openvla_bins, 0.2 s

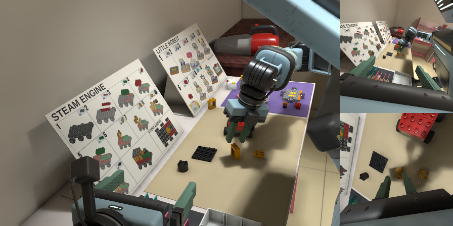R 195 74 907, -19 83 52, 96 3 29, 33. L -26 109 466, 36 -25 90, 93 8 -35, 110. Base. Camera 577, -10 -88 -47

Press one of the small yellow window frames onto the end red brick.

128 128 128 129 128 127 76 128 128 128 128 128 128 255 128 128 128
